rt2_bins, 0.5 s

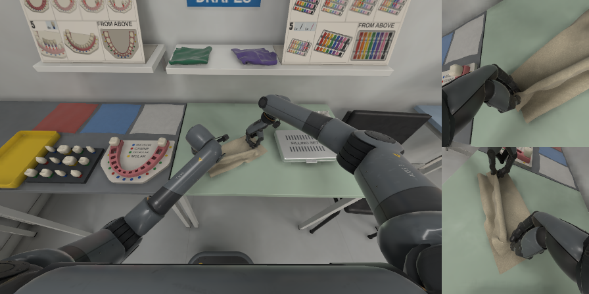R 615 -167 807, -29 -18 -94, 26 93 -26, 0, tips 17 44 121, 24 57 124, 6 55 123, -14 43 57. L 509 59 812, -28 -19 -94, -85 -41 34, 0, tips 17 -42 121, 24 -58 124, 6 -57 123, -14 -43 57. Base. Head 0 52. Camera 126 0 1420, 61 0 -79, 0 -100 0

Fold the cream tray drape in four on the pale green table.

0 121 123 128 125 134 128 255 128 128 128 128 128 128 128 128 128 128 128 128 121 124 128 125 134 128 255 128 128 128 128 128 128 128 128 128 128 128 128 128 128 128 128 128
